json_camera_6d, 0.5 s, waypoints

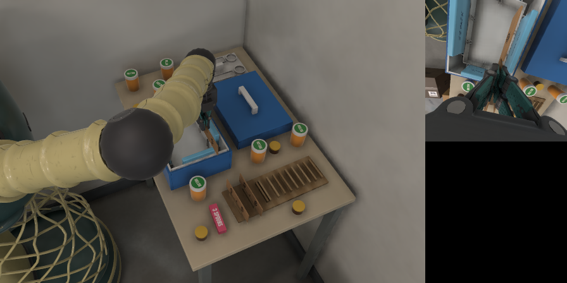R -31 -63 1258, 1 61 79, 91 -33 25, 2. Base. Camera 1161, 0 -61 -79
{"arm": {"position": [-0.031, -0.063, 1.258], "rotation": [-0.415, -0.717, 0.560, 0.910, -0.333, 0.248], "gripper": 0.002}, "base": [0.000, 0.000, 0.000]}

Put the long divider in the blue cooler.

{"arm": {"position": [-0.096, -0.079, 1.314], "rotation": [-0.408, -0.726, 0.554, 0.913, -0.324, 0.248], "gripper": 0.000}, "base": [0.000, 0.000, 0.000]}
